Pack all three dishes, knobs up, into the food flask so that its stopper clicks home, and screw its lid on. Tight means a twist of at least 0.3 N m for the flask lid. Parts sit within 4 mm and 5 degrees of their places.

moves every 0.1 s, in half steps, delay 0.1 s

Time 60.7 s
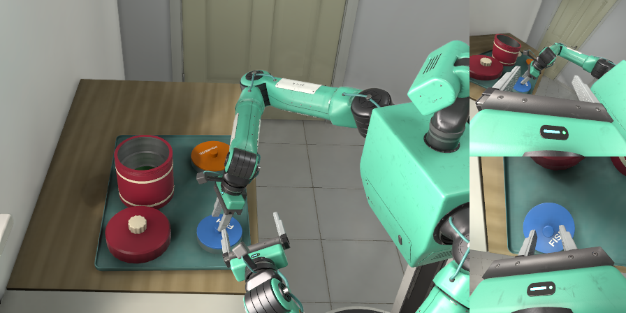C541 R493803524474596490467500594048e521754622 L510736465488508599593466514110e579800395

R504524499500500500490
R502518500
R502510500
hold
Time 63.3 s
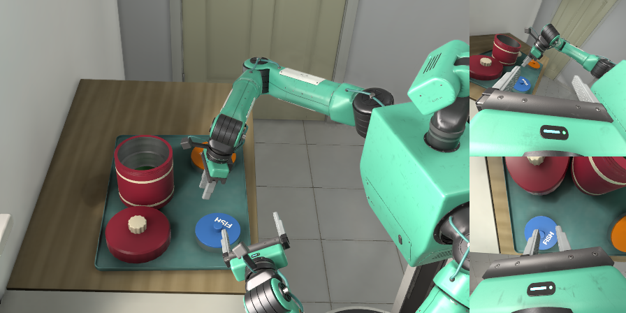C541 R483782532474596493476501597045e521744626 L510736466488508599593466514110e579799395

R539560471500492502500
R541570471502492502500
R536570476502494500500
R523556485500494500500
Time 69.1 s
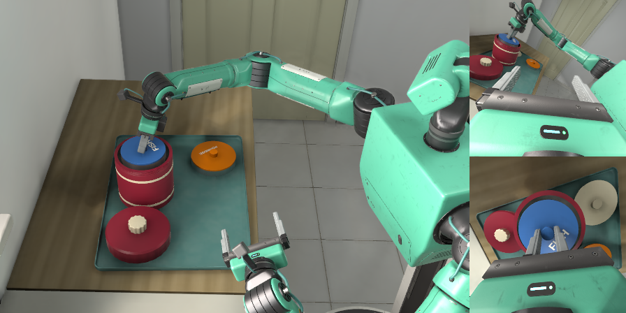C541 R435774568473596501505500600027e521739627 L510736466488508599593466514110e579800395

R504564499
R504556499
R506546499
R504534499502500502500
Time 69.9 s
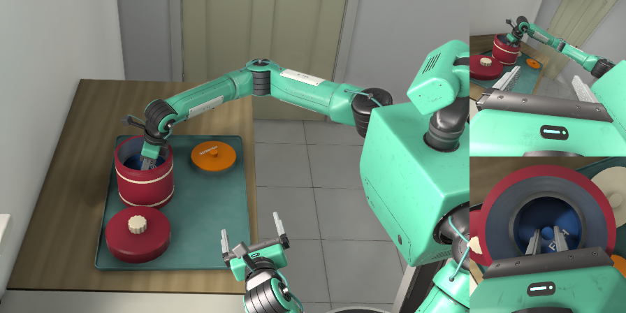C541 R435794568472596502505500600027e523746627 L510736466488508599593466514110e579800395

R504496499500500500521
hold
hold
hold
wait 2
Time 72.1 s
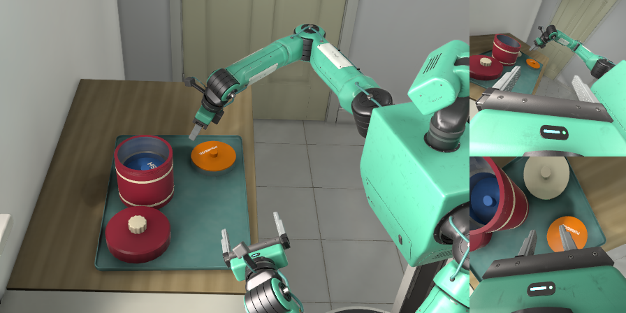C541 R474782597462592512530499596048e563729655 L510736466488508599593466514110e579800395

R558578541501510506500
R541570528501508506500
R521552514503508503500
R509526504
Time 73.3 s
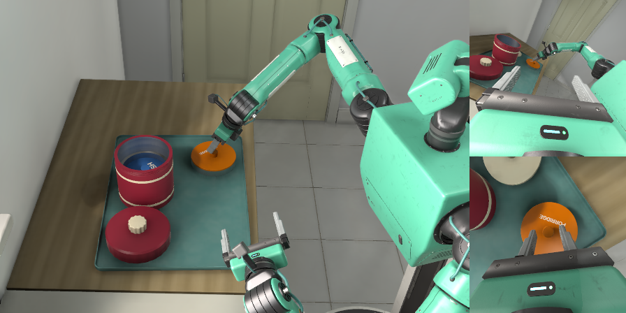C541 R486802607459589518539500592048e574723658 L510736466488508599593466514110e579800395

R502496500
hold
R502500500
R502510498
R500522498500500500495
R500528498
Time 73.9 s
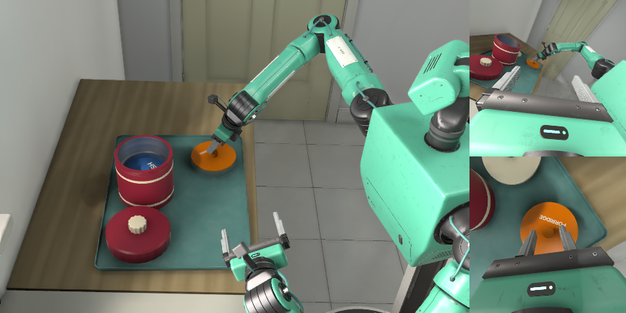C541 R485803607459589518539500592048e573723658 L510736466488508599593466514110e579800395

R502528500500500500493
R504520499
R504510499
hold
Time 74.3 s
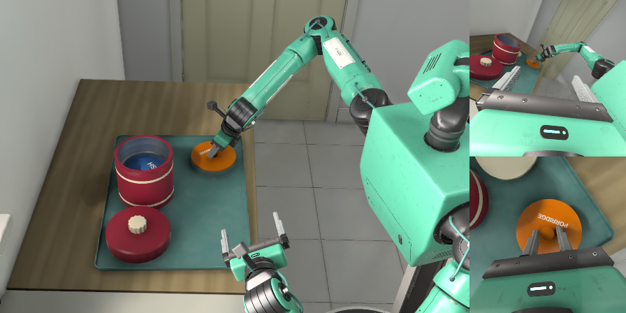C541 R485809607459590517539500592036e571725658 L510736466488508599593466514110e579800395

hold
R502498500500500502464
hold
R502498500500500500500
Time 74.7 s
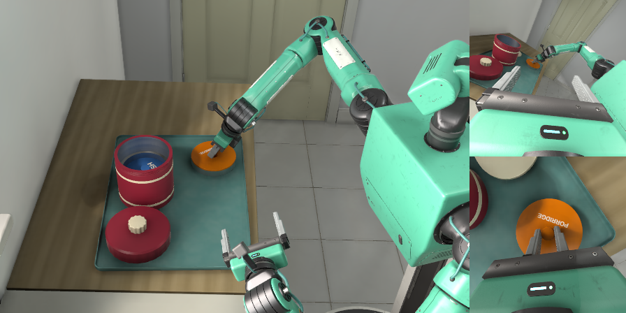C541 R485809607459589518539500592027e571725658 L510736465488508599593466514110e579800395

hold
hold
hold
R502476498
R499452496
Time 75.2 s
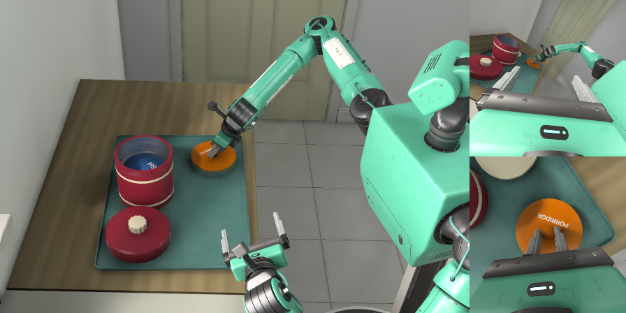C541 R485809607459589517539500592027e571725658 L510736465488508599593466514110e579800395

R494418491500496500500
R488396484500492502500
R479386478500490502500
R469390472500488500500
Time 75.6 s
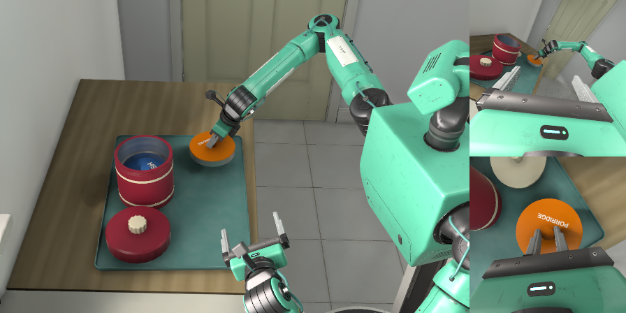C541 R484795605459590516536500593027e574723658 L510736466488508599593466514110e579800395

R457396464498488500500
R450404460498488502500
R443410453500488502500
R440418448500486500500
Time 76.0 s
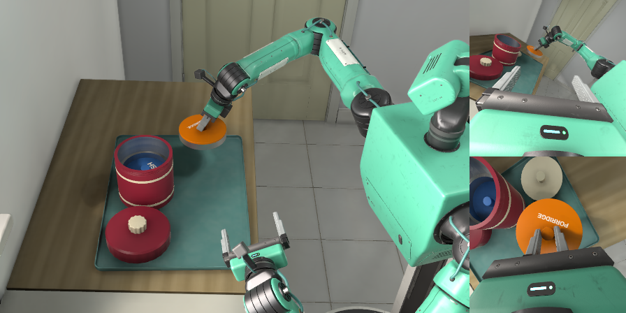C541 R475773599457590512528500596027e567726657 L510736466488508599593466514110e579800395

R432428443500486500500e405524459 Le498498500
R426438440500488502500
R421446437500488502500
R418462434500486502500
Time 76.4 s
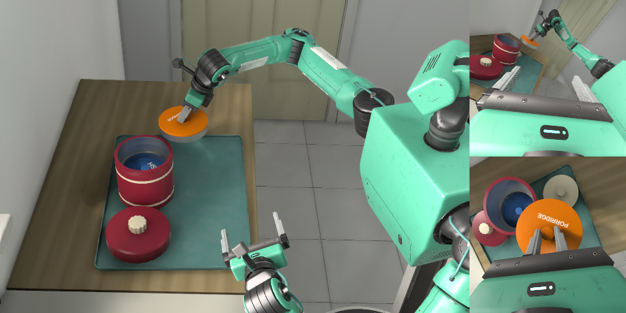C541 R461758588456590509519500598027e548732649 L509736466488508599593466514110e579799395

R416480432500486502500
R418500434500488502500
R430528443500490502500
R448552458500492502500
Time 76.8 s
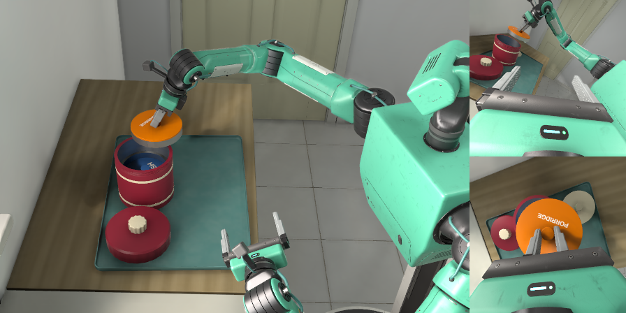C541 R442754574456590504509500600027e529735635 L509736465488508599593466514110e579800395

R473556477
R492544493500498502500
R504522499
hold
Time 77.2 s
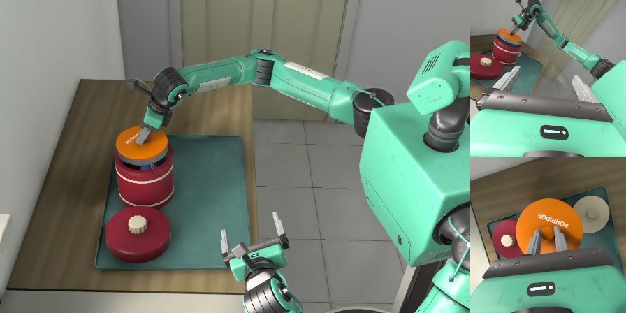C541 R434765568455589503505500600027e525739630 L509736466488508599593465514110e579800395

hold
hold
hold
hold
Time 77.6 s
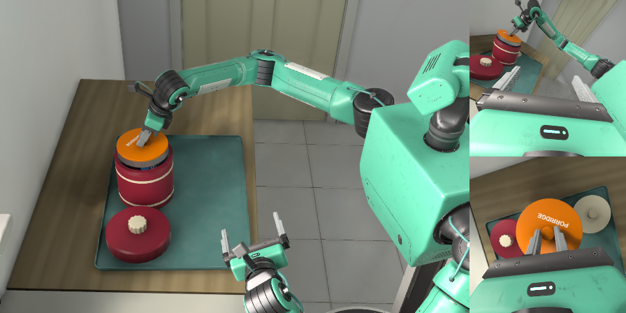C541 R435766568455589503505500600027e525739630 L510736465488508599593466514110e579800395

hold
R506496499
hold
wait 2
R504500499
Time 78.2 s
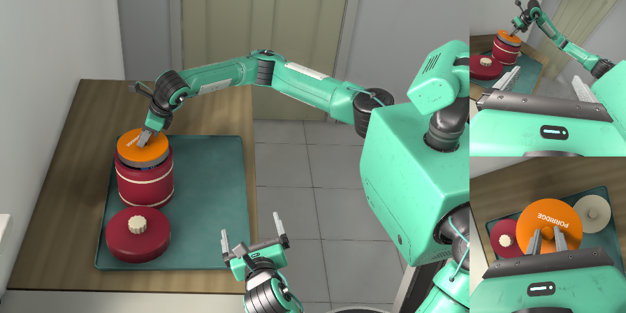C541 R435766568455589503505500600027e525739631 L510736466488508599593466514110e579800395

R504508499
R503518497
R503526497
R504532499
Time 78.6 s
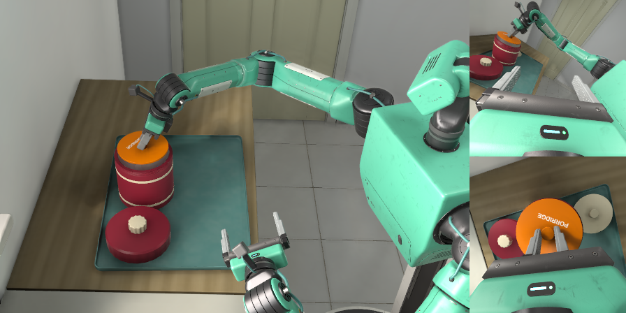C541 R435769568455589503505500600027e525740631 L510736466488508599593466514110e579800395

R504536499
R504534499
R504530499
R504524499
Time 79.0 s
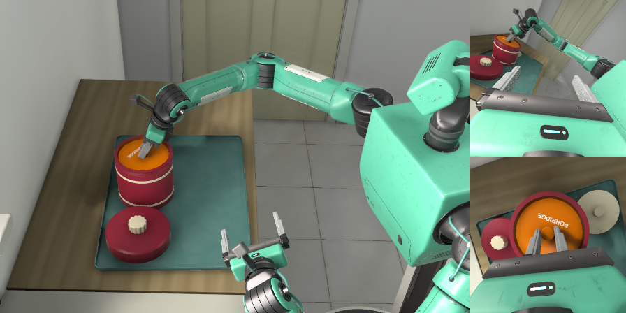C541 R435778568455589503505500600027e526743631 L510736466488508599593466514110e579800395

R504518499
R504508499
hold
hold
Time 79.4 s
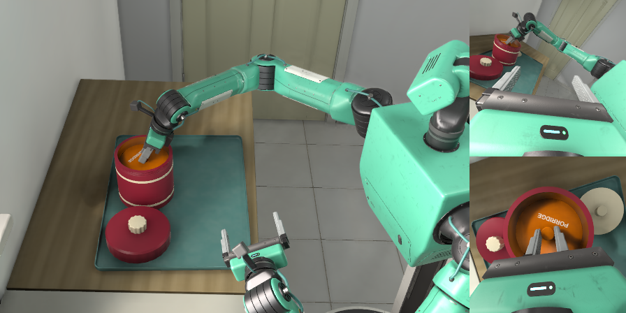C541 R435782568455589503505500600027e527744632 L510736466488508599593466514110e579800395

R503498497500500500521
hold
R504498499
hold
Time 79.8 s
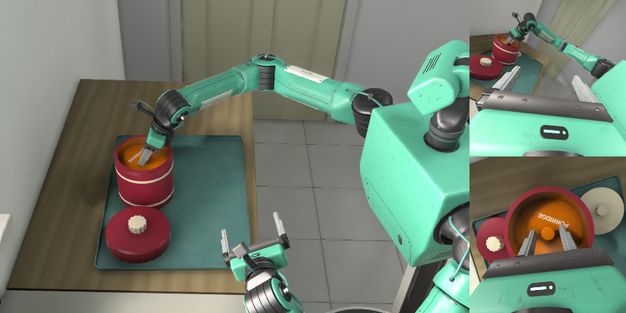C541 R435782568455589503505500600048e527744632 L510736465488508599593466514110e579800395

R502494500500500500506
R502476502499496496500
R504456507500492490500
R500436529501490487500e491472496
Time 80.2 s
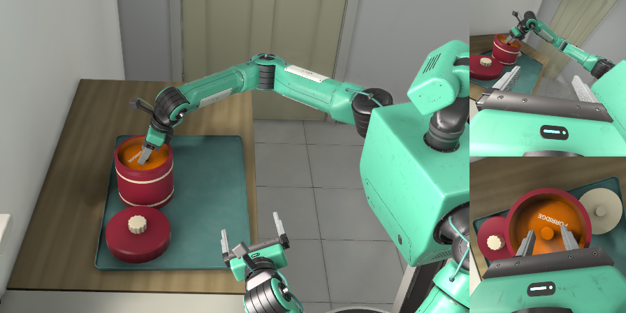C541 R435779568457590502503500600054e527744632 L510736466488508599593466514110e579800395

R497428554503490485500
R492442584502490483500
R491472598500488482500
R488504605500488482500
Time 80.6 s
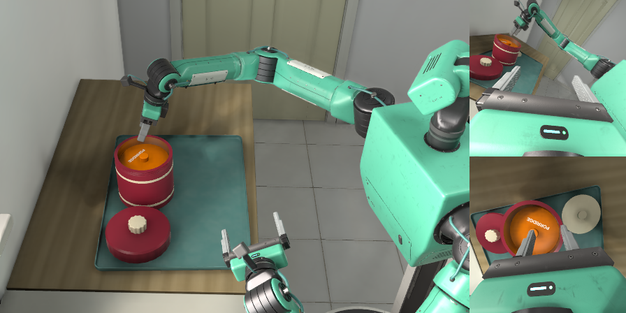C541 R433767582468595500495498600054e527738633 L510736465488508599593466514110e579799395

R488528605502488483500
R491552592503488485500
R495570581502488483500
R496586566502488483500
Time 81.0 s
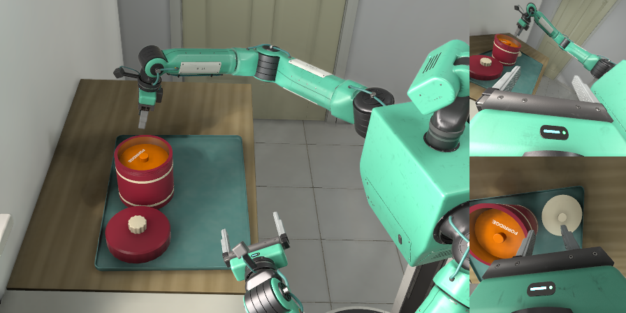C541 R430775602480598498486499599054e529738634 L510736466488508599593466514110e579799395

R499594551503488485500
R502602536505488485500
R503598524505490485500
R504580511503490485500
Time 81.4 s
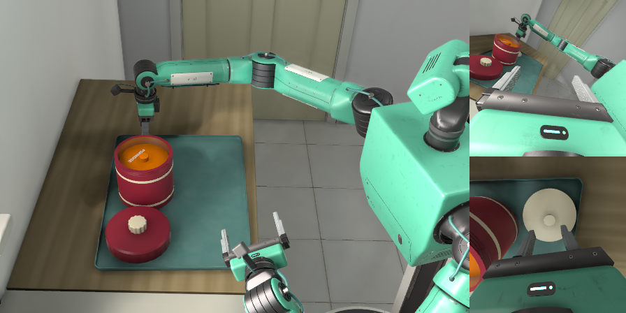C541 R429796613493600499477499597054e527743632 L510736466488508599593466514110e579799395

R507554505502492489500
R506526501501496494500
R504506499
hold
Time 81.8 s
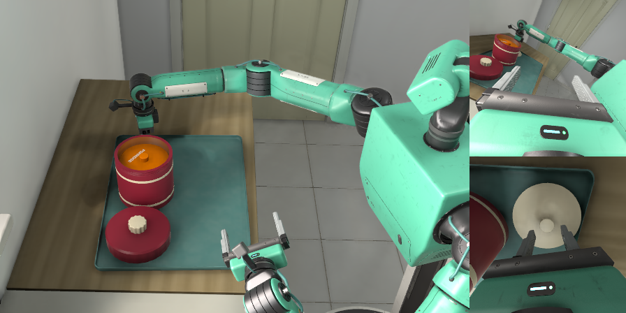C541 R430807614500600500473501596054e523747627 L510736466488508599593466514110e579799395

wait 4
R502496498
hold
hold
hold
R502510498
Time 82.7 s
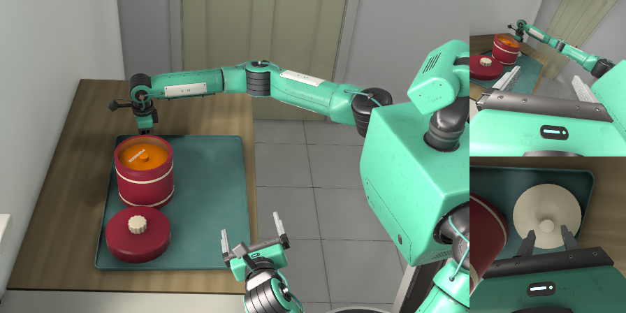C541 R429807614500600500473500596054e523747627 L510736466488508599593466514110e579799395

R499524496500500500495
R499530496
R500528498500500502493
R502520498
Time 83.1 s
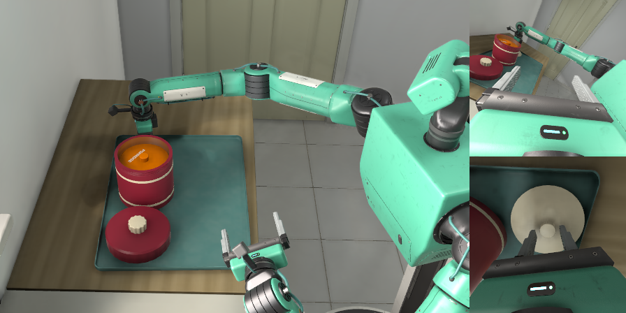C541 R429812613500600499473501596042e522749626 L510736466488508599593466514110e579799395

R502510498
hold
hold
R504496499500500500460
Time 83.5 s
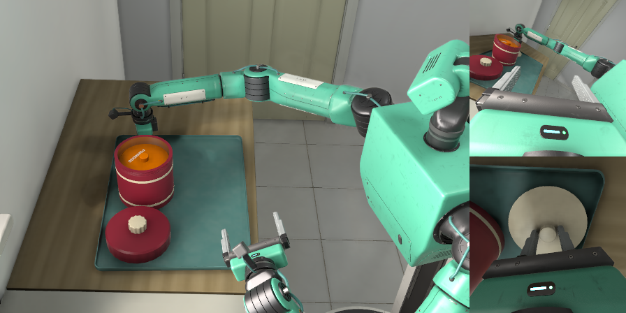C541 R428815613500600500473500596042e522750625 L510736466488508599593466514110e579799395

R504496499500500500460
R504496499500500500490
R504496499500500500490
R504496499500500500490
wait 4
R502474498
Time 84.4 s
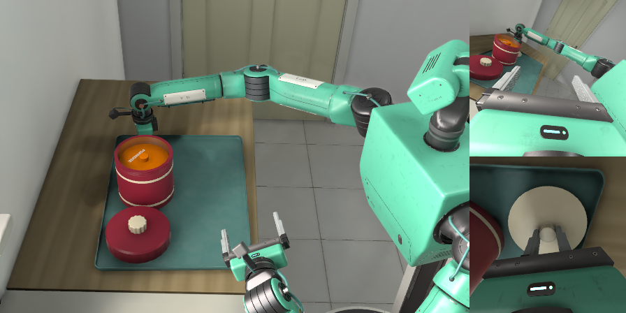C541 R429815613500600500473500596033e522750625 L510736466488508599593466514110e579799395

R503450497500498500500
R504418499500490500500
R504398499500478500500
R504382499500468500500
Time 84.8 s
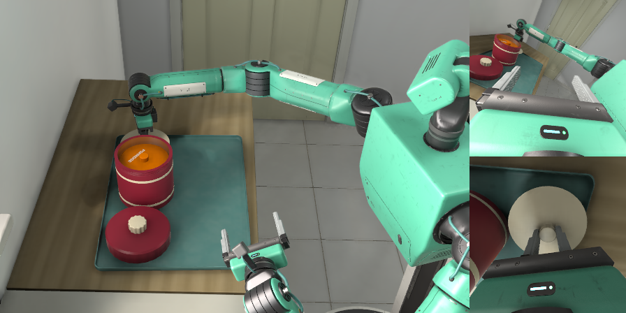C541 R429803613500600500468500595033e523747627 L510736466488508599593466514110e579799395

R503384497500464500500
R503384493500462500500
R503384487500460498500
R508390472500460498500
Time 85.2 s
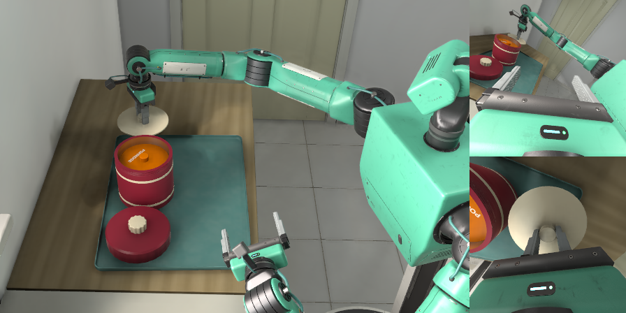C541 R429779613499600500444500583033e522738628 L510736466488508599593466514110e579799395

R510398453500460500500
R512416432500460500500
R513432411500460500500
R516458396500460500500e478486474
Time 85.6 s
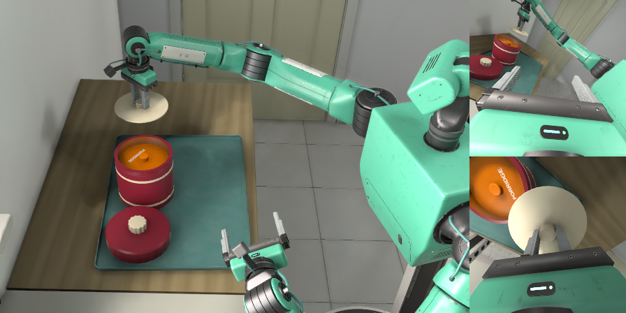C541 R431759602500600500422500563033e519731625 L510736466488508599593466514110e579799395

R517480390500460500500e478492472
R519506389500460498500
R517528392500462498500
R515552409500466500500
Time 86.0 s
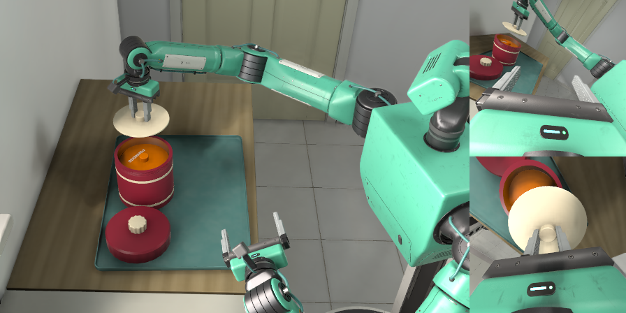C541 R434757580500600500407500538033e515730620 L510736465488508599593466514110e579799395

R513564430498472500500
R510558461498484500500
R507544484
R503522497
